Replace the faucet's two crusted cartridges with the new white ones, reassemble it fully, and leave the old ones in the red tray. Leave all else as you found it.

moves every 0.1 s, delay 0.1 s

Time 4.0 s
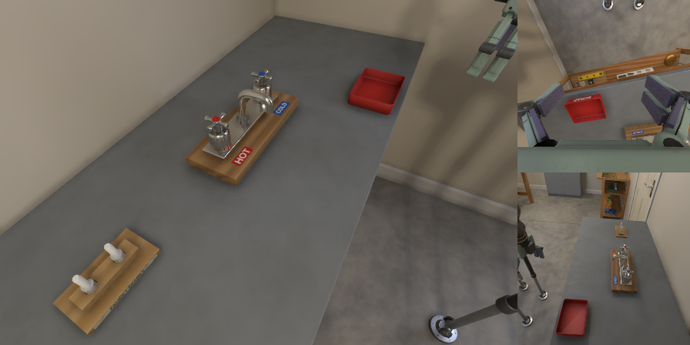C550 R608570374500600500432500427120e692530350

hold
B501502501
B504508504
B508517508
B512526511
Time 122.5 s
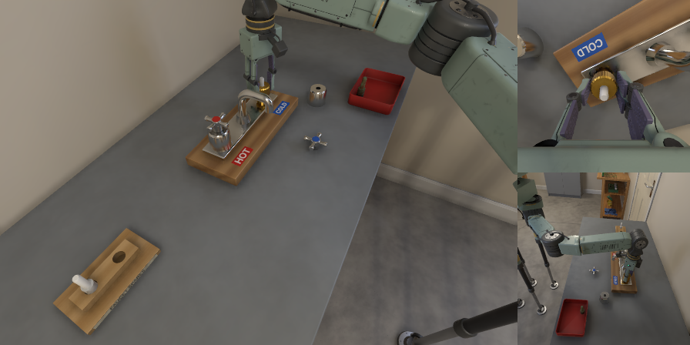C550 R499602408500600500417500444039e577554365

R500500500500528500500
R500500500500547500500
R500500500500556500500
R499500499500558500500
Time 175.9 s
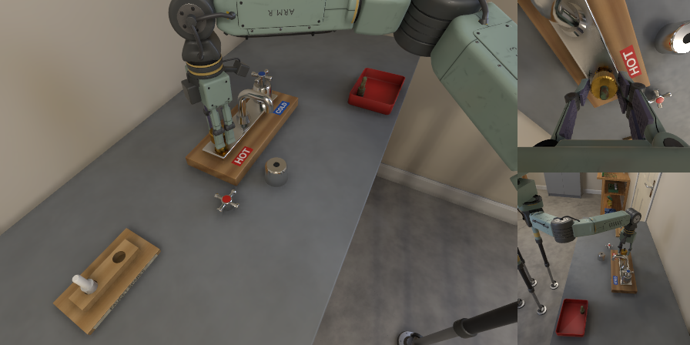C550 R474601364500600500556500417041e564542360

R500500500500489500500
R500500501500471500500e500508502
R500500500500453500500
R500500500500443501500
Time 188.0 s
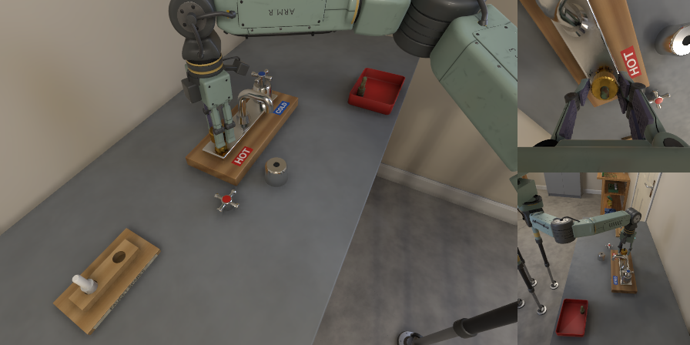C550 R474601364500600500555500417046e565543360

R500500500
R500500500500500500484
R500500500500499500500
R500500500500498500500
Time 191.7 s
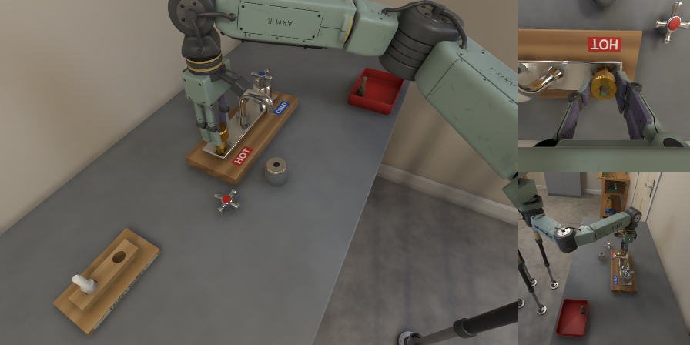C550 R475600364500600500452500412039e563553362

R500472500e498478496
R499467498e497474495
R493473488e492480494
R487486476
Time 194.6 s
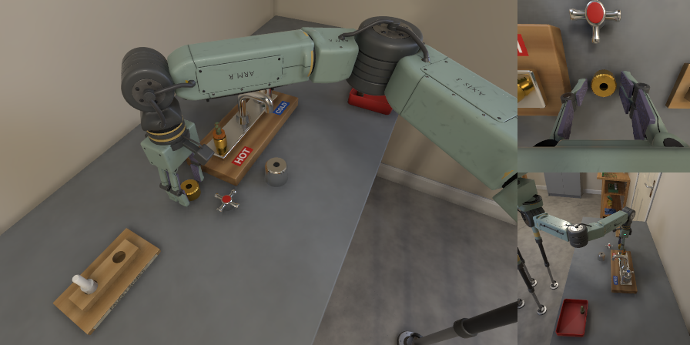C550 R459612337500600500452500412054e547556356

R502468505
R507463512
R511461522
R516467530
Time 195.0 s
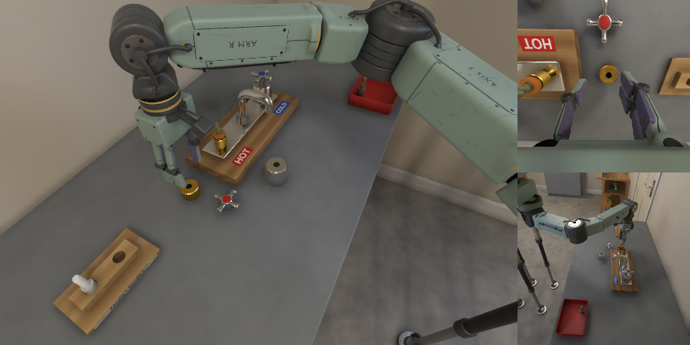C550 R462597342500600500452500412054e550548357

R520472535
R521479538
R521485538
R518493534
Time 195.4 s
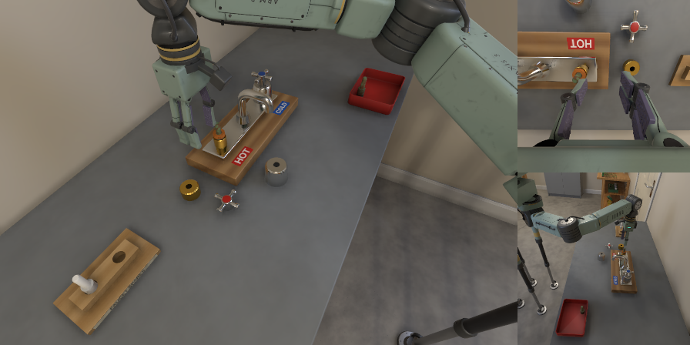C550 R470588357500600500452500412054e559544359

R514499525
R508503514
R503502506
hold
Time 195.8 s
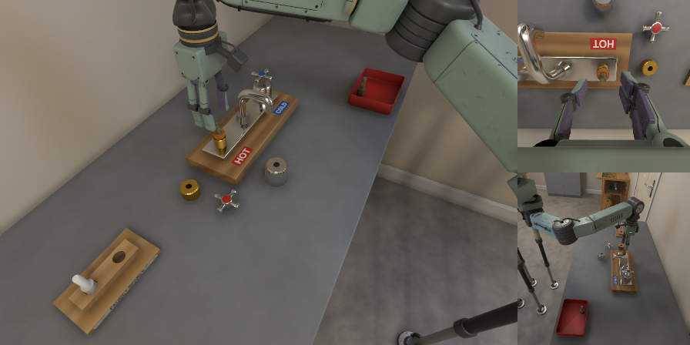C550 R474588364500600500452500412054e563545360

hold
hold
R500509500500500500486
R500517500
R500525500
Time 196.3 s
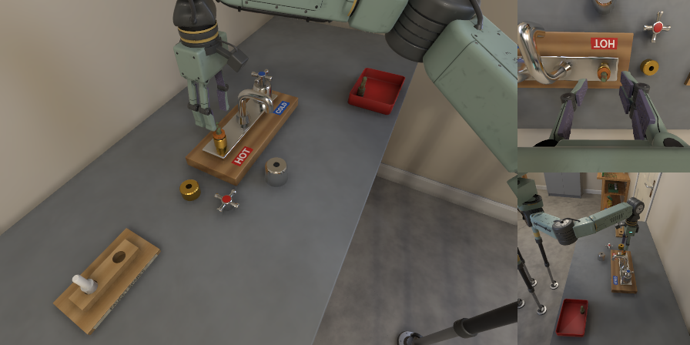C550 R474590364500600500452500412052e563546361

R500526499
R500520500
R500512500
R500505500
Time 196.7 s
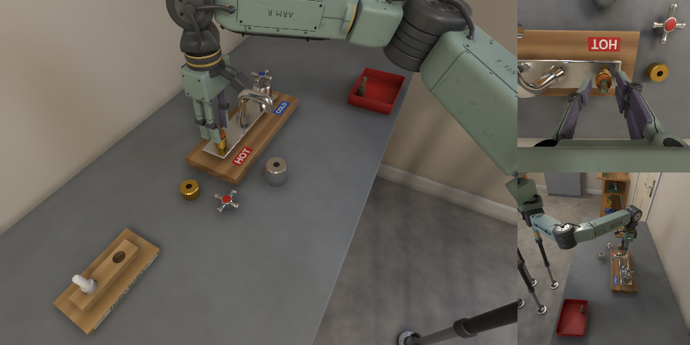C550 R474599364500600500452500412040e564550362

hold
R500500500
hold
R500500500500500500482
hold
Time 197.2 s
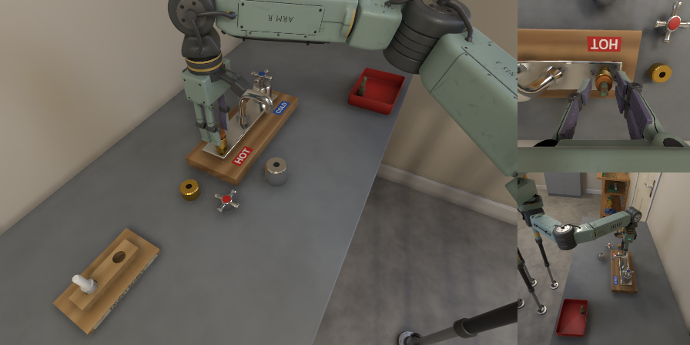C550 R474600364500600500452500412040e564551362

hold
hold
hold
hold
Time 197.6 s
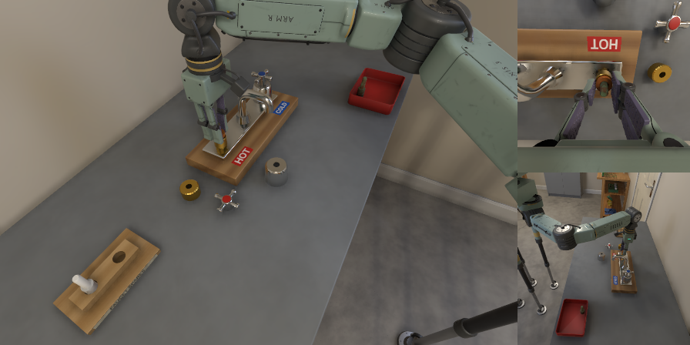C550 R474600364500600500452500412025e564551362

R500499500500500500495
R500493500
R500485500
R500475500
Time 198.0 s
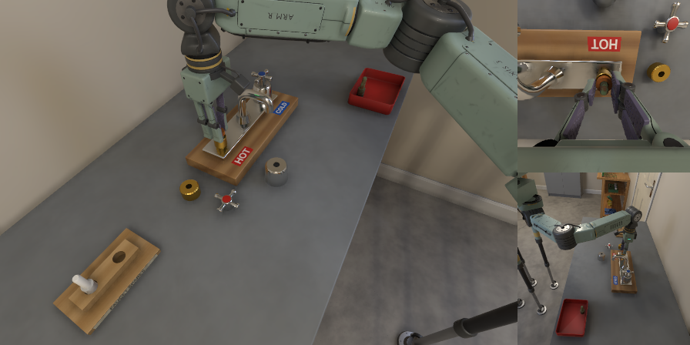C550 R474597364500600500452500412025e564549362

R498470498
R491476486
R482485472
R475492461
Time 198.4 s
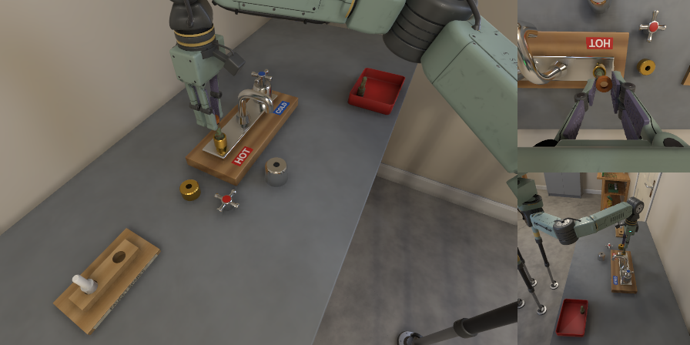C550 R471587359500600500452500412025e559544359

R471496456
R470499455
R471500455
R471501454500500500500
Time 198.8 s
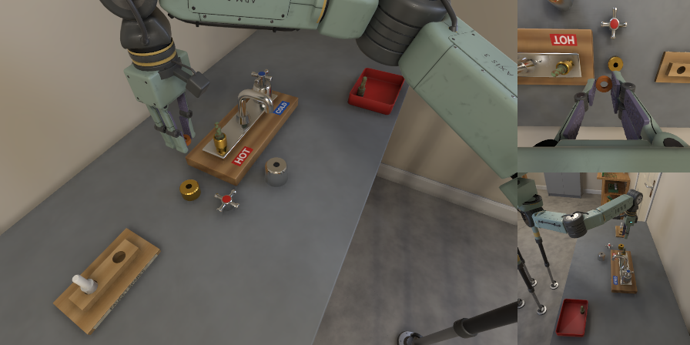C550 R459586340500600500452500412025e546542353

R470501454
R470502454
R470502455
R470503453
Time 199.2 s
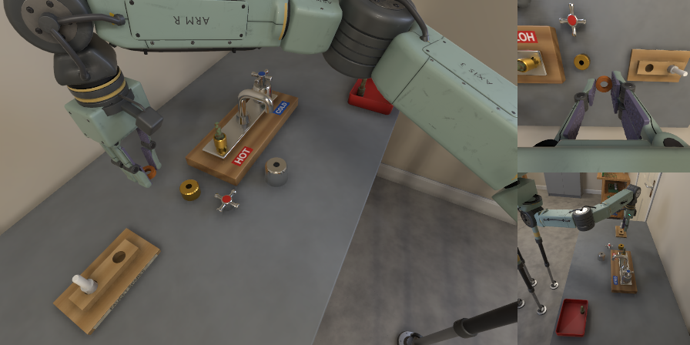C550 R446587320501600500452500412025e531542343

R470503454
R470504453
R471505455
R472506457
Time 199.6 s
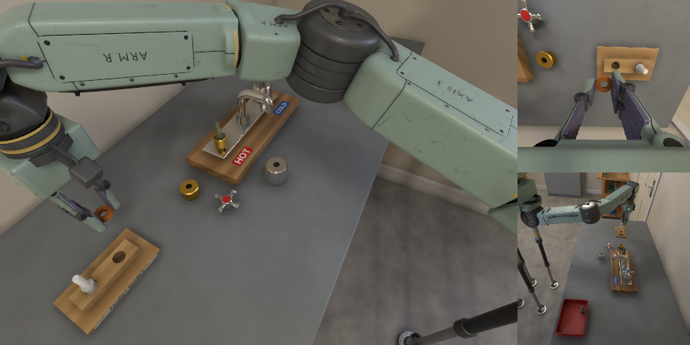C550 R434588301501600500452500412025e518543329

R474507460
R480508470
R486508480
R494504491
